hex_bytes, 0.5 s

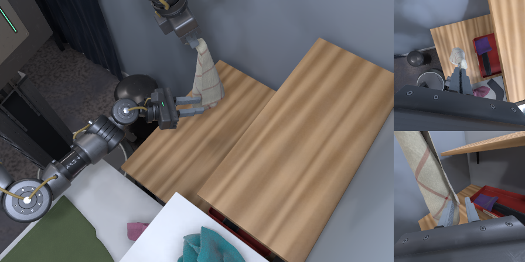R -19 787 499, 94 25 24, 25 0 -97, 26. L -25 560 533, 28 95 13, 42 0 -91, 3. Base. Camera 1842, -2 88 47, 100 3 0

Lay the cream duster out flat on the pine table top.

7FC7F7867800800800C29800800800800800800F93800800800
